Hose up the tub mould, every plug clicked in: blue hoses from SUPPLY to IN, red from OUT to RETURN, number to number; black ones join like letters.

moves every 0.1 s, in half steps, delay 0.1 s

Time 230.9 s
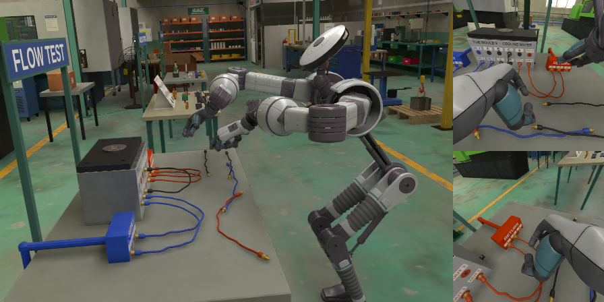C516 R451620733450578462462520590010t524537633i526580635m508554592e516567838 L493627699483583553595499532010t524463633i526421635m509446593e574574573

R542490615506478500500 L480518610500506500500
R542492613506478500500 L480520610500506500500e394504582
R540492613504478501500e607512618 L480520610500506500500e400502586
R541492611504478501500e616514613 L482520611500506500500e405504595
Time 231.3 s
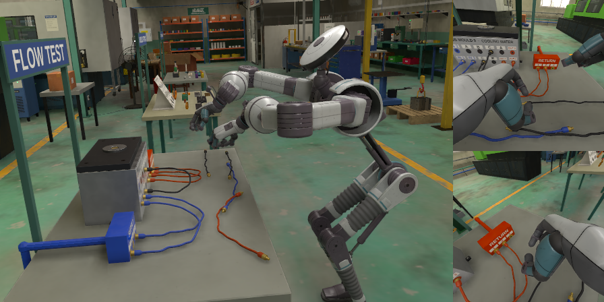C516 R459618755456579458448516584010t524537633i526580635m508554592e533568863 L489631722485583553596499528010t524463633i526421635m509446593e551573588

R542490613504478501500e626518606 L480516612501506502500e413508594
R542496613504480501500e631530597 L482520611501506502500e420512601
R540492613505480503500e639532589 L482518609501506502500e428514600
R539490611505478503500 L482518609500506500500e434512600
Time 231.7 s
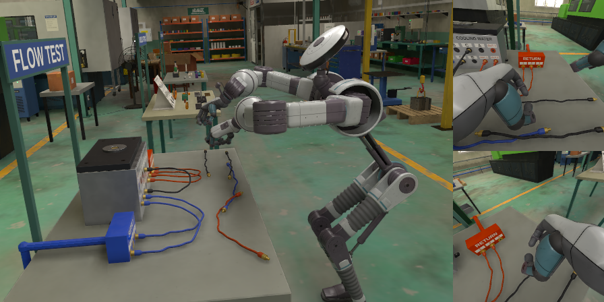C516 R468617778461580455436512576010t524537633i526580635m508554592e558572885 L486635744487583554597499524010t524463633i526421635m509446593e533575608

R541492611505478503500 L482520609500506500500e440512604
R541490611503478503500 L480518610501506502500
R542492613503478503500 L480518612501506502500
R540494613503478503500 L482520611501506502500
